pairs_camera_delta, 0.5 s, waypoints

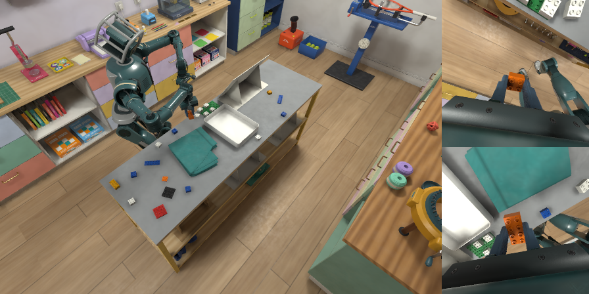R -201 -215 1594, -1 60 80, -90 34 -26, 30. L -270 -428 1836, -1 61 79, -51 68 -53, 30. Base. Camera 2114, 1 -60 -80

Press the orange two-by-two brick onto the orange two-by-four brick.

R: position x=+72 y=-81 z=+102 rotation rx=-0.1 ry=+19.2 rz=+25.4 grip=-9 | L: position x=+0 y=+0 z=+0 grip=-9 | base forward=+0 left=+0 turn_left=+0.0
